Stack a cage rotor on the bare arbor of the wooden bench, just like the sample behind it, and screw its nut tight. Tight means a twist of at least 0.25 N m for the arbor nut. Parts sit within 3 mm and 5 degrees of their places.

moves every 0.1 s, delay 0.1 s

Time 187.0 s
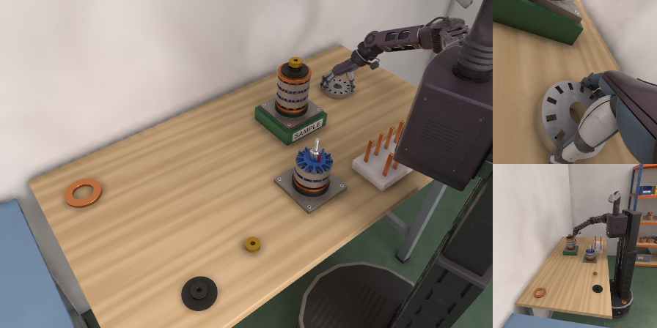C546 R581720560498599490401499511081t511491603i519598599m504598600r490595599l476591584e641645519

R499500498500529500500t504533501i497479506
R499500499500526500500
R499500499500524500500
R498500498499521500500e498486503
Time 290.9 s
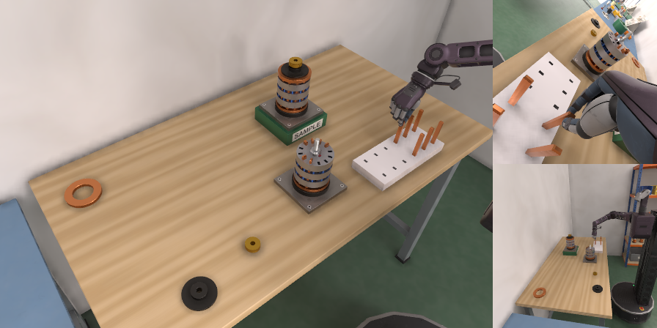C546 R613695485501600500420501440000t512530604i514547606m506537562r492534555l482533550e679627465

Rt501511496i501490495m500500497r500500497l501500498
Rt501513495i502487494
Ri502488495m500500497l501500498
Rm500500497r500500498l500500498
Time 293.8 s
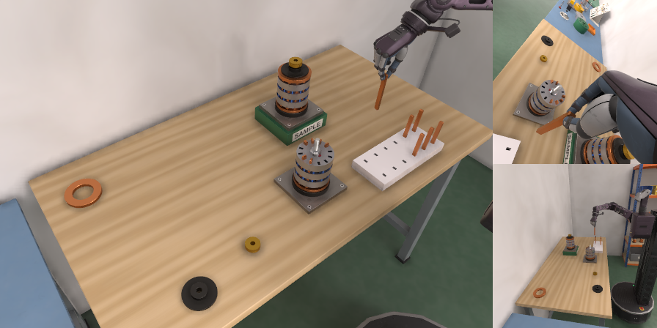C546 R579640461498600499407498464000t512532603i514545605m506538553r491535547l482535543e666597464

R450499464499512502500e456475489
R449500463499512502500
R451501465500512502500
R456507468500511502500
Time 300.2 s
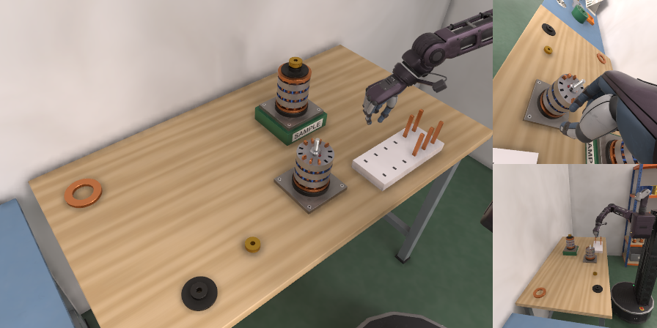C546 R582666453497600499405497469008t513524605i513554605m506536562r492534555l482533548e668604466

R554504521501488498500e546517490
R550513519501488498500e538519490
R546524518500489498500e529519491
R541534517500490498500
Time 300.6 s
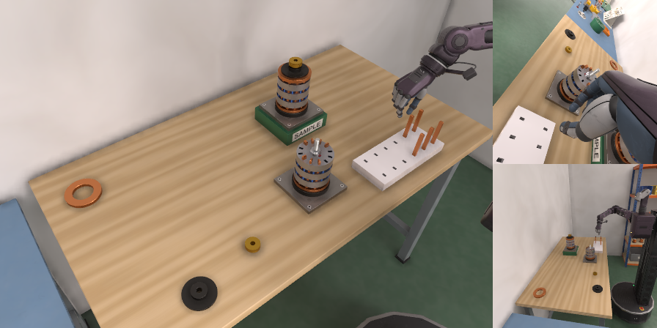C546 R603668461498600500411498454008t513525605i513554605m505536562r492534556l482533550e686611463

R539539516500491499500
R535540513501492499500
R530537511501494499500
R519532507501496499500
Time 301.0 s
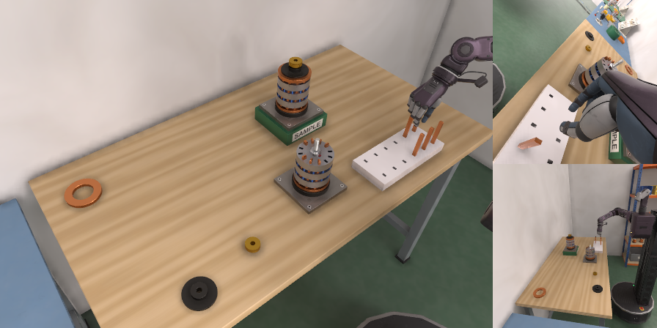C546 R618682468499600499418499443008t513525605i513554605m505536562r492534556l482533550e694619460

R509527503
R501521500
R499515499
R500508499
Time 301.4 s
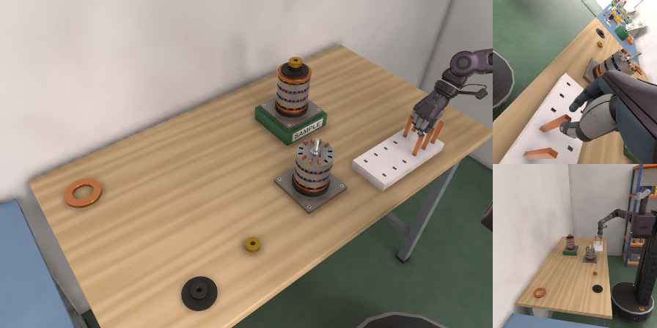C546 R623693470500600500420500440008t513525605i513554605m505536562r492534556l482533550e694623460

hold
hold
hold
Rt500506500i500496500
hold
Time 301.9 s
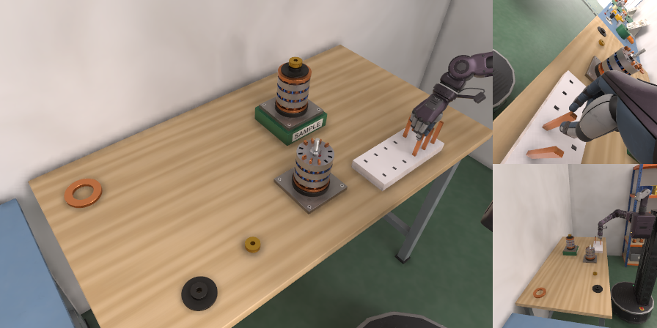C546 R623695470500600500420500440008t513525605i513554605m505536562r492534556l482533550e694624460

Rt500506499i500495500
Rt500506499i500495500
Rt500505500i501495500
Ri501495500
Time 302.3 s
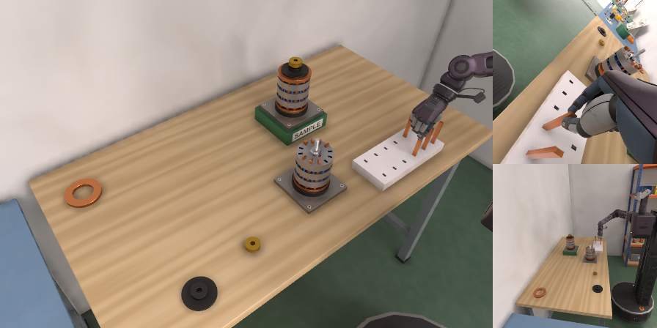C546 R623695470500600500420500440000t513531604i513549606m505536562r492534556l482533550e694624460

Rt501502499i501496499
R499500499t501508496i501491496m500500498r500500498l500500498
Rt501513494i502487494m500500497l501500498
Rt501514494r500500497
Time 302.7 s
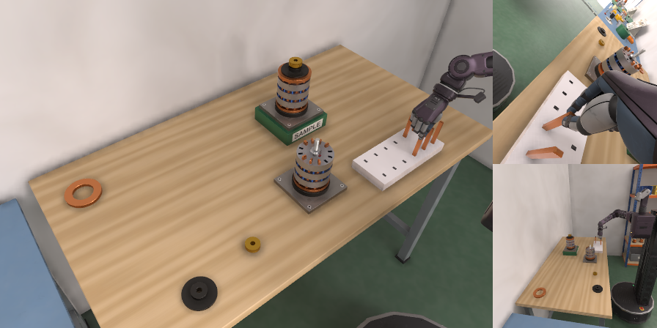C546 R623695470500600500420500440000t513532605i514547606m505537562r492534555l482533550e694624460

Ri502487495m500500497l501500498
Rr500500498
Rm501500497r500500498l500500498
hold
Rm500500497r500500498l500500498
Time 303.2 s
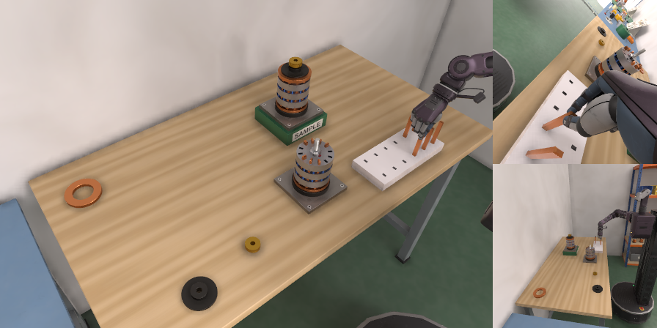C546 R623695470500600500420500440000t513533604i514547605m505537557r492534552l482533546e694624460

hold
R500496499t502513495m500500498r500500498l500501498
R500490499
R499480499m500501498r500501498e504491499
R499468499e506488496
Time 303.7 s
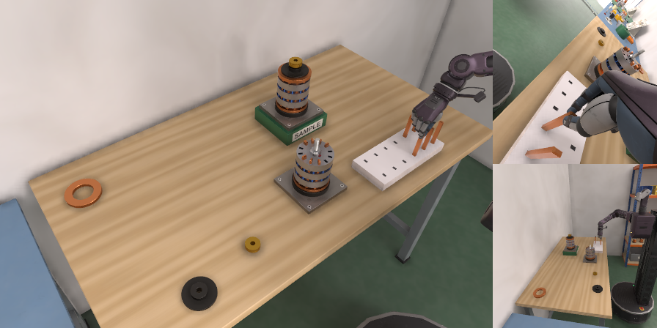C546 R623694470500600500420500440000t513533604i514547605m506537554r492533549l482534544e694623460

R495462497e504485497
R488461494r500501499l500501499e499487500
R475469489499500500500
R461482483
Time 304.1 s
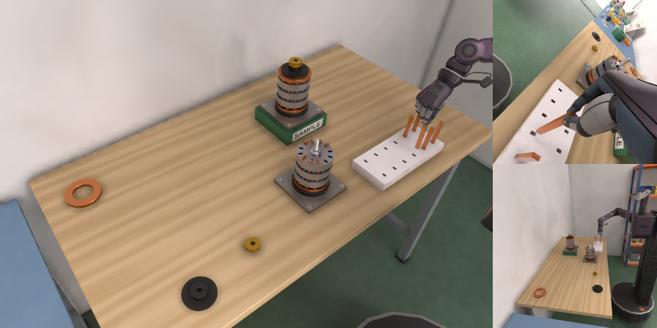C546 R622681469500600501420500440000t513533604i514546605m505538553r492534548l482534544e696618459

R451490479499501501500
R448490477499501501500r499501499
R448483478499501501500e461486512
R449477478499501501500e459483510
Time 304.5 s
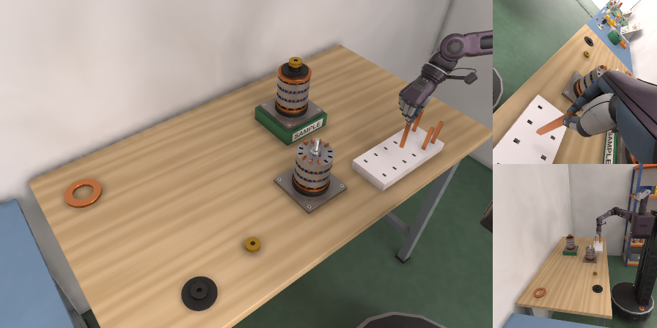C546 R605675462499600499419499441000t513533604i514546605m505538553r492535547l482535543e684615464

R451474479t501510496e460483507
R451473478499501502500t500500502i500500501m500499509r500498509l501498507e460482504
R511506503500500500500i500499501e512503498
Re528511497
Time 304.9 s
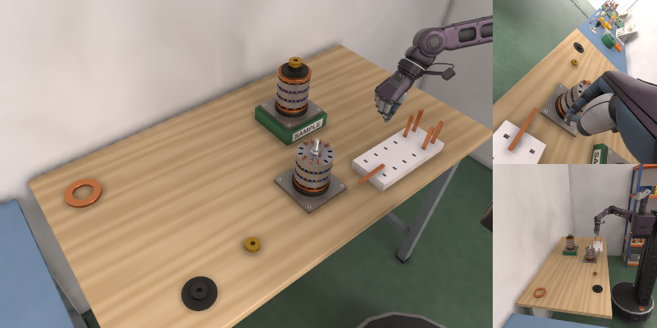C546 R585666454499600498419498442000t513536604i514544605m505537555r491535549l482534544e668608467

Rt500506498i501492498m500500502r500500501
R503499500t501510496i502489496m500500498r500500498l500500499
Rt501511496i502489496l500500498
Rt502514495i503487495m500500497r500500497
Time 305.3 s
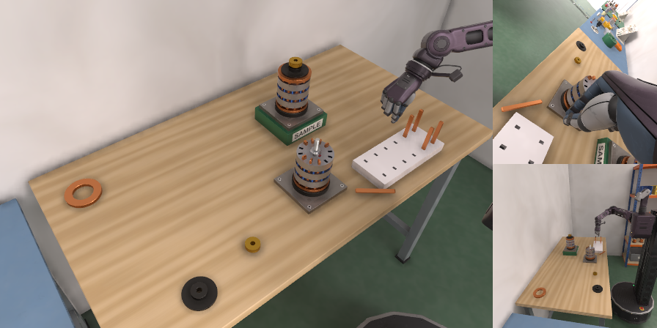C546 R594670457498600498419497442000t512535605i514543606m505537561r491534555l482533550e674611466

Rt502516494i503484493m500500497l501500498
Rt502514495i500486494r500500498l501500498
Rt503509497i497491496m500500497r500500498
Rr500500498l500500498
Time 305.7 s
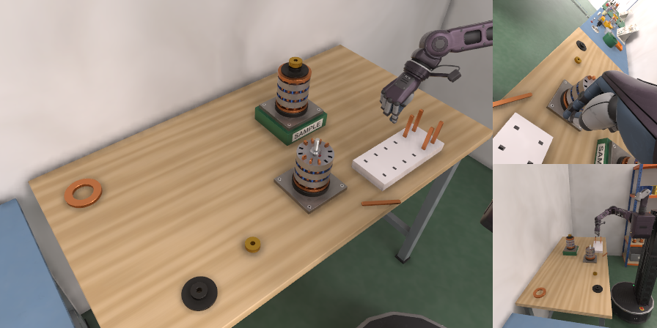C546 R593670457499600498419498442000t508541603i516539604m505537557r491534552l482533547e674611466

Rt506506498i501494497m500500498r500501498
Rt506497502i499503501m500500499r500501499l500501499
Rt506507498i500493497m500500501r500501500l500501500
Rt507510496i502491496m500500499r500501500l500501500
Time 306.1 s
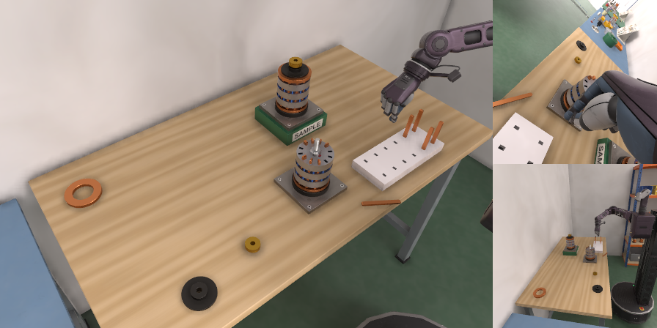C546 R593670457499600498419498442000t507539603i515539604m505537556r492534550l482533545e674611466

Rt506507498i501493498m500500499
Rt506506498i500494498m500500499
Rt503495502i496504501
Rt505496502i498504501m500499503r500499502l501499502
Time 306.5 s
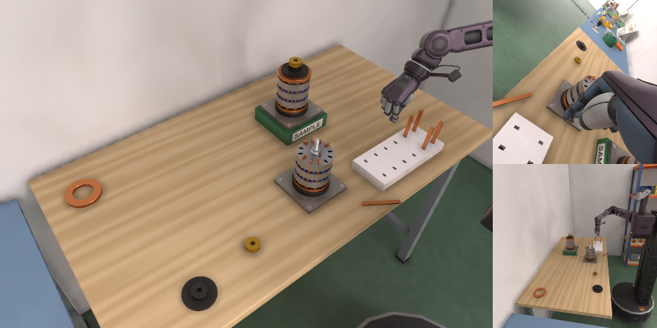C546 R593670457499600498419498442000t508541603i516538604m505537555r492535550l482534545e674611466

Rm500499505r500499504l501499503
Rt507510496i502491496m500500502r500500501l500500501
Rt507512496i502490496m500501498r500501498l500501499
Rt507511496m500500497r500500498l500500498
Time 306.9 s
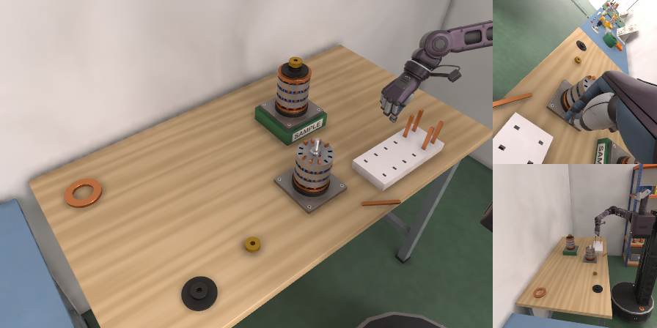C546 R593670457499600498419498442000t507539603i515538604m505537559r492534552l482533547e674611466

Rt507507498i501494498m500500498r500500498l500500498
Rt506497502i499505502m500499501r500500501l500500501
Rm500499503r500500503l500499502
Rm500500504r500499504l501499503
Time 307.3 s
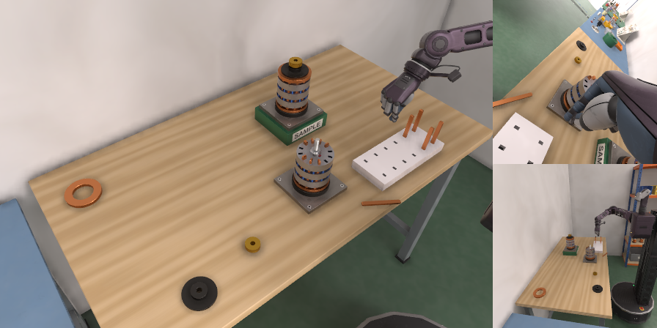C546 R593670457499600498419498442000t506538604i515538604m505537557r492535551l482534546e674611466

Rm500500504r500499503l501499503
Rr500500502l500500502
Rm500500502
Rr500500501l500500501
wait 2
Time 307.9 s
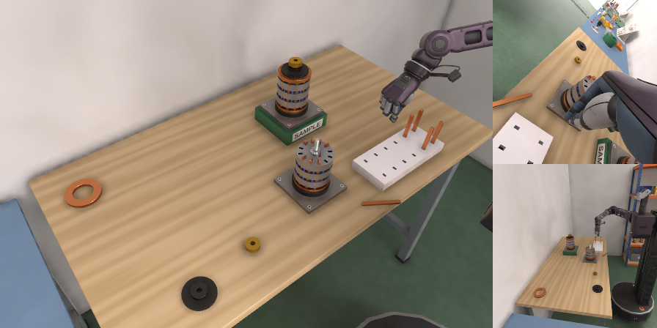C546 R593670457499600498419498442000t506538604i515539604m505537562r492534555l482533550e674611466

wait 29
Rt505496501i499507502
Rt506485503i498517504
Rt504472503i497535503
Rt503462500i498541499
Rt502470498i500529497
Rt502476496i501515497
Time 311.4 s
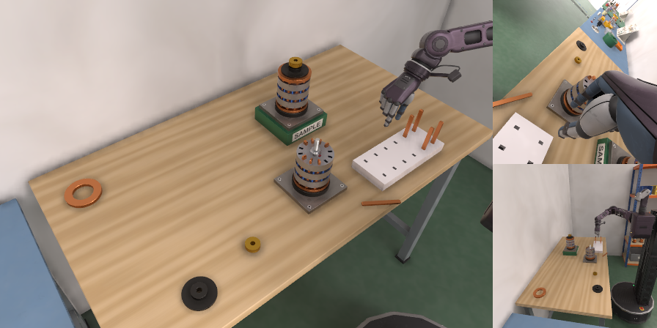C546 R593670457499600498419498442028t511513607i512571608m505537562r492534555l482533550e674611466

Ri501509497
hold
hold
hold
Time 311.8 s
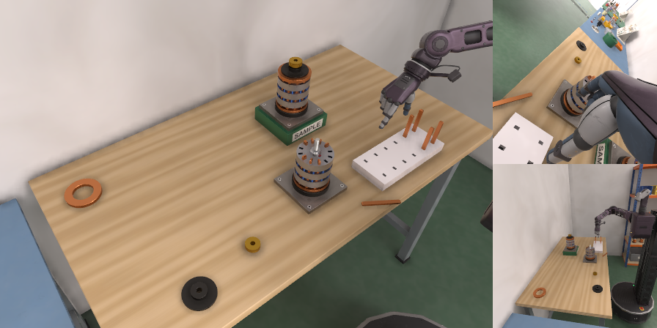C546 R593670457499600498419498442058t513490603i513585605m505537562r492534555l482533550e674611466

R499506494500495500500t500503501i500499500
R498514488501488500500t500510499i499492496
R497524481501481500500t500514495i499489491
R496530477501476500500t500514489i500490489
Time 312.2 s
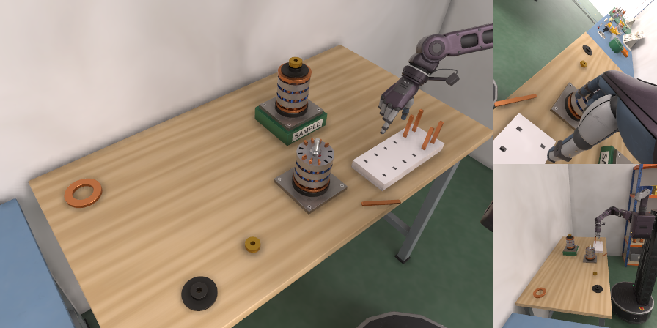C546 R593673455499600499425498434049t513496604i512578605m505537562r492534555l482533550e673612467

R496533475500472500500t500511488i501491489
R496535474500471500500t500511492i501490494e470520504
R496535473501471500500t501511496i501490497e468517502
R497535473501472500500t501510498i501494499
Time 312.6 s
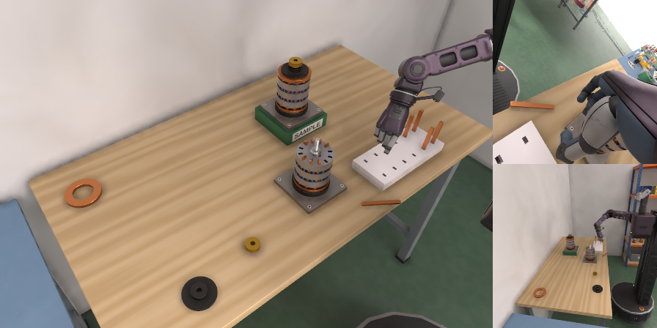C546 R592687445500600498454498411026t513512592i513565592m505537562r492534555l482533550e663620468

R497535473501472500500t501509499i501495499
R497534474501472500500t500503500i500499499
R497534474501472500500t499497500i500497499m500500499l500500499
R497533476501474499500t500498500i500497500m500500501l500500501
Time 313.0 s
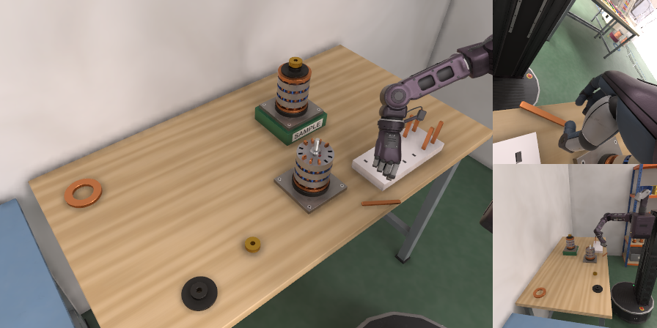C546 R591700435500600500491500400015t514521591i514560591m505537562r492534555l482533550e650628468

R497530483501482500500t500502500i500497501l500500501e473518492
R498526489500489500500t501504500m500500501e481515493
R499522495500495500500t500501500i500498500l500500499e490512495
R501520497t501504499i501495498m500500498r500500499l500500498
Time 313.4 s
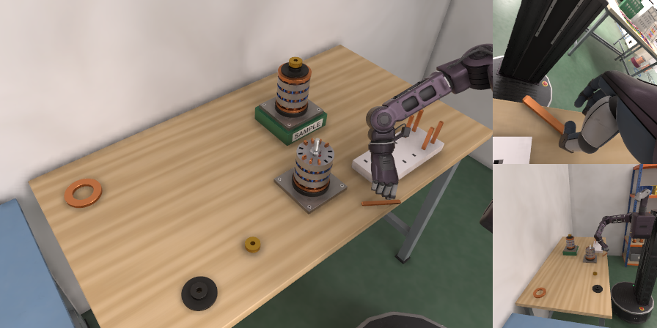C546 R590712430500600500514500401013t514521591i514557592m505537563r492534555l482533551e640636464

R500516499t500500499i500498499m500500499r500500501l500500499
R500512499t501501500i500501500r500500501
Rm500500501l500500501
Rt500500501
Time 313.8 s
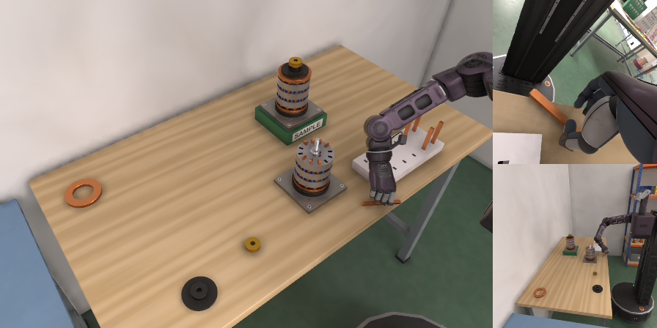C546 R590718429501600500515500401011t514523590i515555591m505537562r492534556l482533549e638640463

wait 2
R500501499
R500503499
R500504500
R500505500
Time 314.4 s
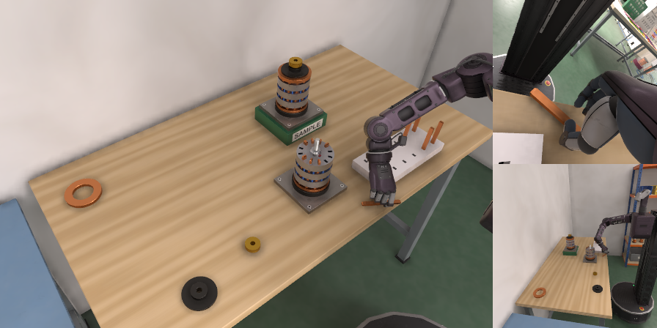C546 R590719429501600500515500401011t514523591i515556591m505537562r492534556l482533550e638641463

R500505499
R501505499501501501500
R501505499
R501505499
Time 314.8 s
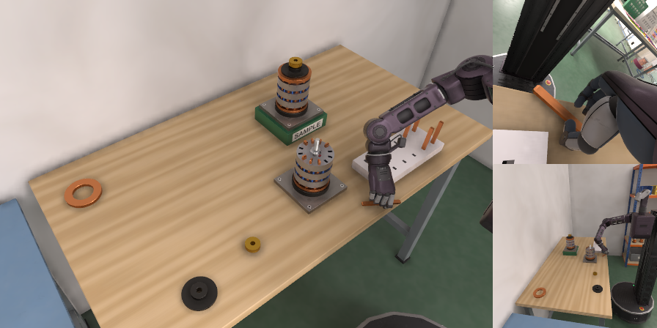C546 R590721430500600500515500401011t514523591i515556591m505537562r492534556l482533550e638642462

R501505499
R500503499
R500502499
R499502499
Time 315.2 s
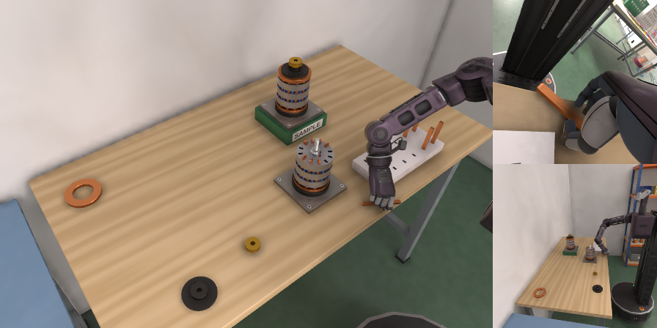C546 R590723430500600501514501401011t514523591i515556591m505537562r492534556l482533550e639643462

R500503499
R500503499
R500502499
R499502499
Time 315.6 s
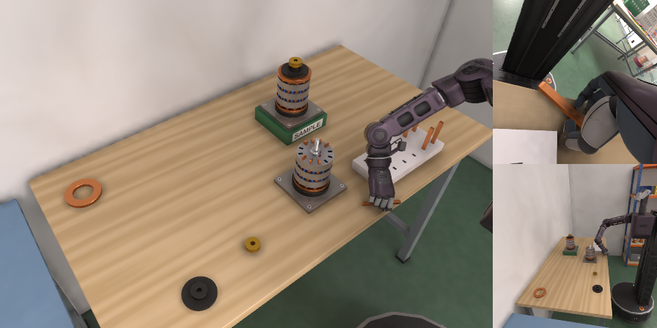C546 R590724430500600501514501401011t514523591i515556591m505537562r492534556l482533550e638644462

R499503499
R500500499i500501501
R500499499
Ri499501501
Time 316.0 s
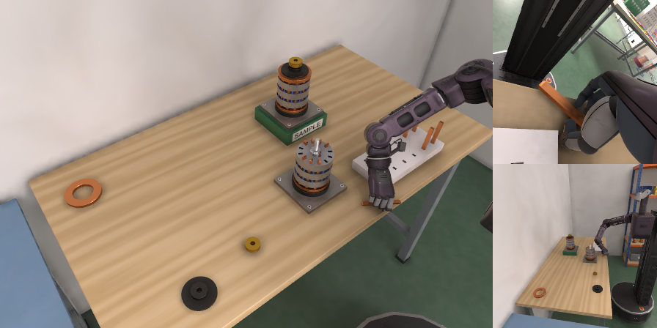C546 R590724430500600501514501401011t514523591i515556591m505537562r492534556l482533550e638644462

Ri499501501
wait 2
Rt500505500i500496501
Ri500495500
hold
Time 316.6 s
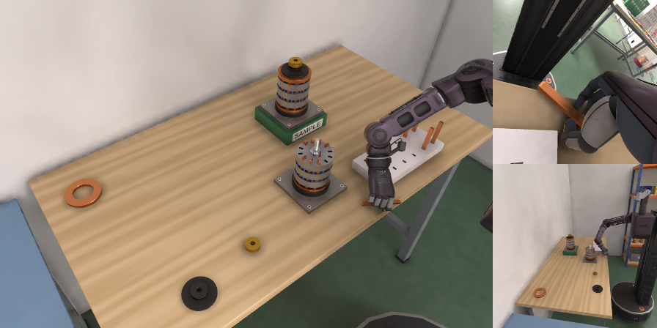C546 R590724430500600501514501401008t514525591i514555592m505537562r492534556l482533550e638644462

Ri501495500
Rt500501500i500495500
Rt500501499i500495500
Rt500499499i500499499
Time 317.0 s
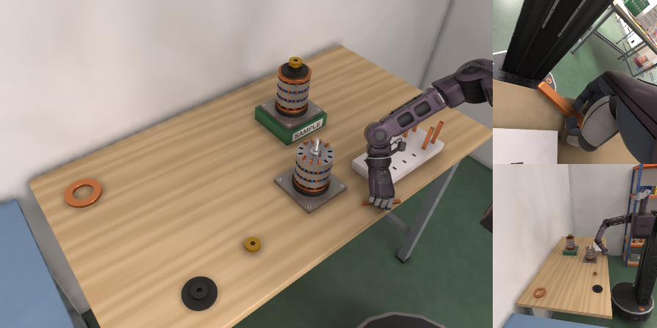C546 R590724430500600501514501401003t514527591i515549592m505537562r492534556l482533550e638644462

Rt501502498i501498498m500500499r500500498l501500499
R500501499t501505497i501496497m500500497l501500498
Rr500500497
Rt501506498i501494498m500500497l501500498
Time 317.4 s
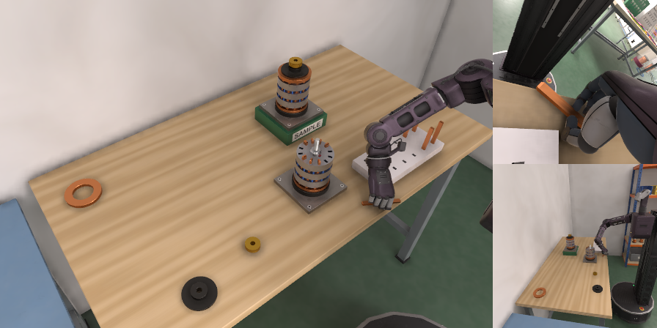C546 R590724430500600501514501401002t515528590i516548591m505537560r492534554l482533549e638644462

R499501499m500500497r500500498l501500498
Rr500500498
R500501499m500500497r500500498l500500498
Rr500500498l500500498
hold
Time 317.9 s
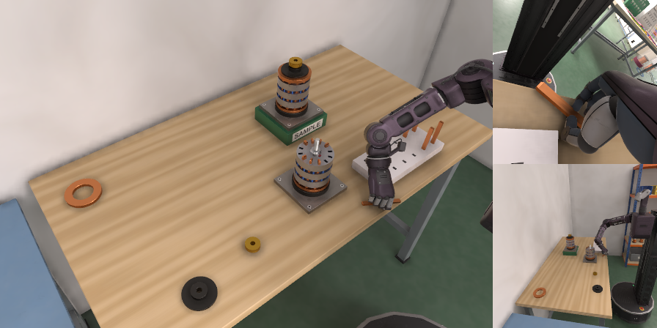C546 R590724430500600501514501401002t515527590i516547591m505537556r492533551l483533546e638644462

Rm500500498r500500498l500501498
hold
R500500499
Rm500501499r499501499l500501499
R500501499
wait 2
R499500499r500501499
R499499499
R499497499
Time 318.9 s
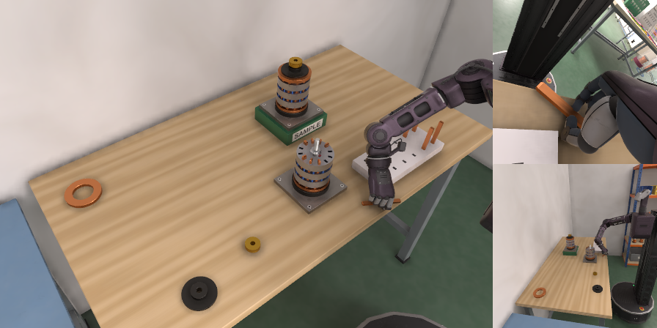C546 R590724430500600501514501401003t515527590i516547591m505538553r491535548l482535543e638644462

R498496499
R495496498t500507498i501493497r500501499l500501500
R492496498
R490496498
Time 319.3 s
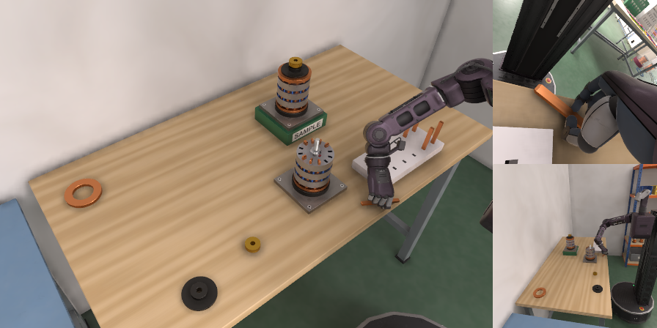C546 R589723430500600501514501401002t515528591i516547592m505538553r492536547l482535543e638644462

R490496499
R491497499500500500500
R492497498
hold
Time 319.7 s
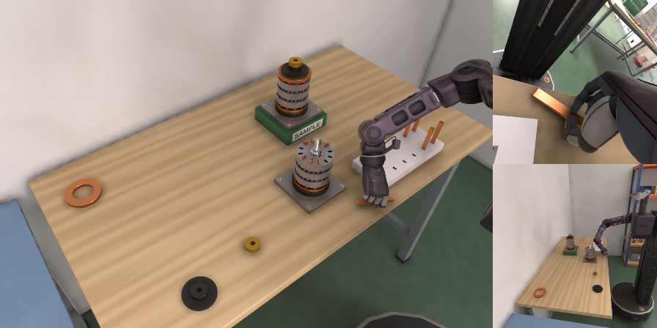C546 R586721430500600500514501401002t514528591i516547592m505538553r492536547l482535543e635644461

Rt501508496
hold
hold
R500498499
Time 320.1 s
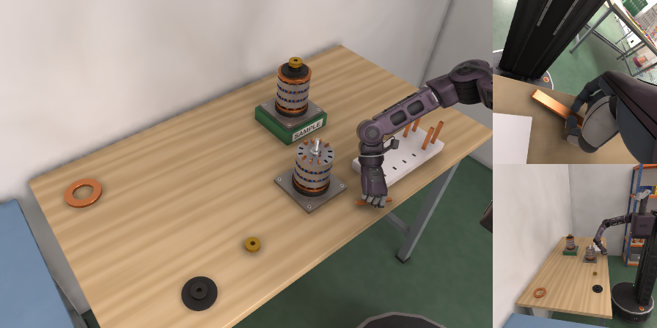C546 R585721429500600500514500401002t514528591i516547592m505538553r492536547l482535543e634644461

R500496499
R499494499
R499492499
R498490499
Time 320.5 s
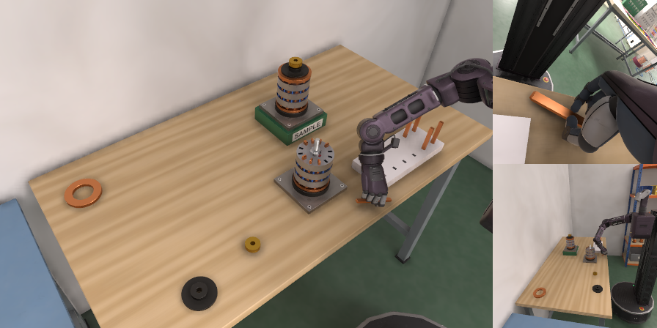C546 R585720429500600500514501401002t514528591i516547592m505538553r492536547l482535543e635643461

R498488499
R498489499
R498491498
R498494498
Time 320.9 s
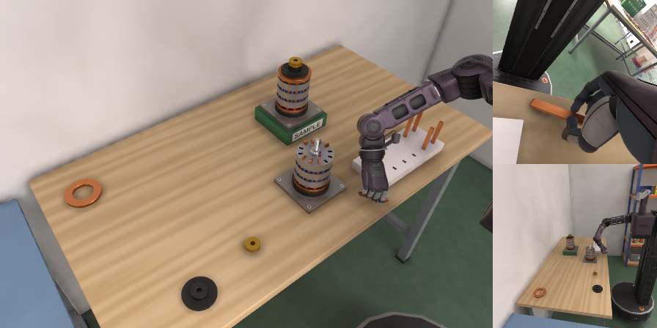C546 R584716430500600501514501401001t514528591i516547592m505538553r492536547l482535543e635641462

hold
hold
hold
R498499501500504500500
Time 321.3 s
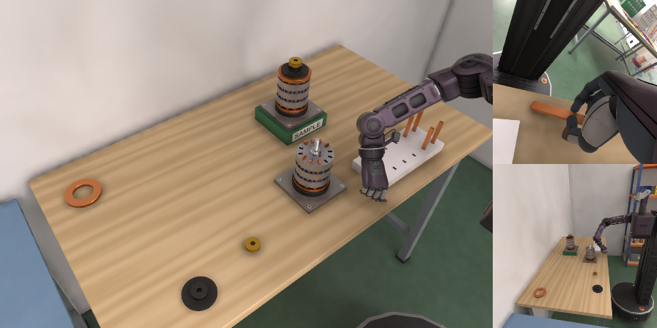C546 R584715429500600500514500401001t514529591i516547592m505538553r492536547l482535543e635640462

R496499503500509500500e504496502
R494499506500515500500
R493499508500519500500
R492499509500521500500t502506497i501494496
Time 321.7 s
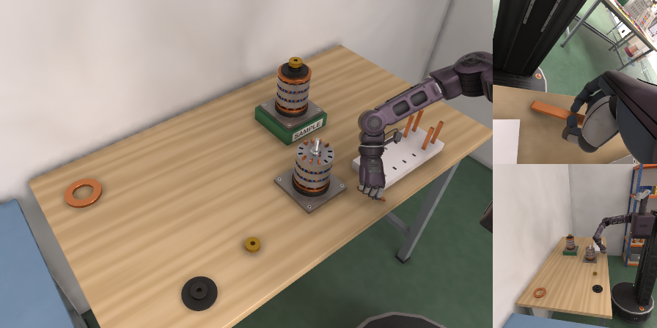C546 R582714431500600500501500400001t514529591i516547592m505538553r492536547l482535543e636639462

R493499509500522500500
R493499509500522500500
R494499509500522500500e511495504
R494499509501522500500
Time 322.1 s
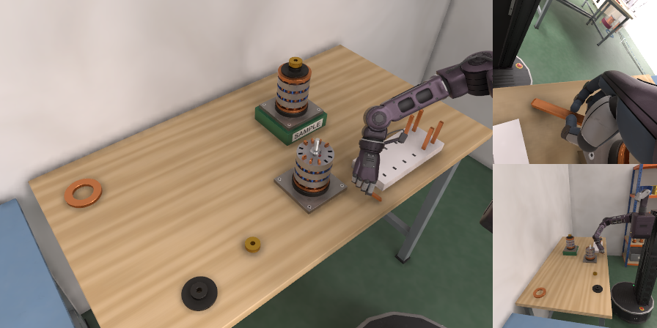C546 R579714435500600500471500404001t516528591i517547592m505538553r492536547l482535543e641640464

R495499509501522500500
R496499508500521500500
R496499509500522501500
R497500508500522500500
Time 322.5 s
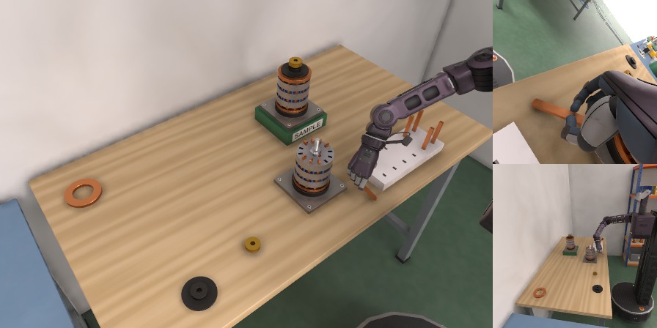C546 R578714439501600500445500417001t516528591i517547592m505538553r492536547l482535543e644638465

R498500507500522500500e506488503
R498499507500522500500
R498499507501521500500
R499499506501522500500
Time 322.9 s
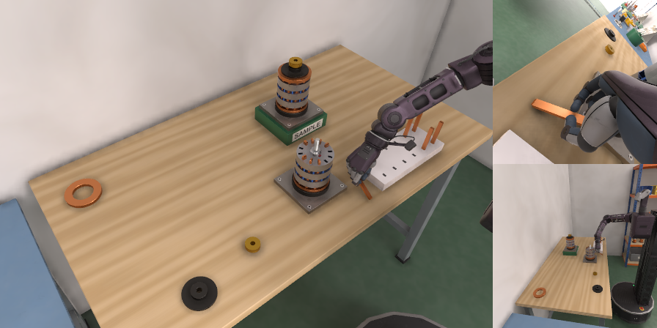C546 R577714443501600500422500437001t516528591i517547592m505538553r492536547l482535543e647634466

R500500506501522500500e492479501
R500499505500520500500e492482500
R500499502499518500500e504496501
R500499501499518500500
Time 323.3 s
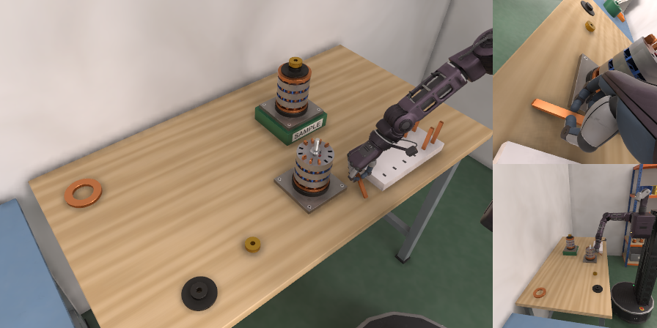C546 R577714445501600501408501460002t516528591i517547592m505538553r492536547l482535543e645626467

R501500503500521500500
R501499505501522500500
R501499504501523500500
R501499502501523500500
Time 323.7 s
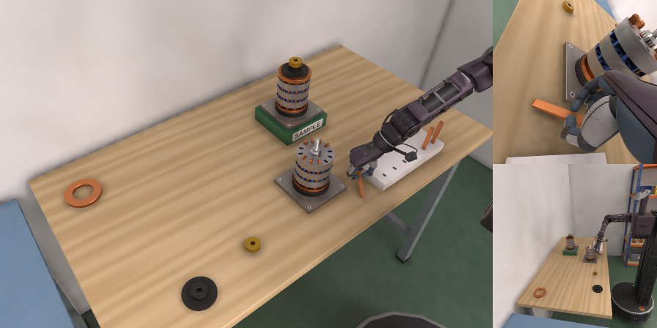C546 R577714447501600500401501487002t516528591i517547592m505538553r492536547l482535543e653635467

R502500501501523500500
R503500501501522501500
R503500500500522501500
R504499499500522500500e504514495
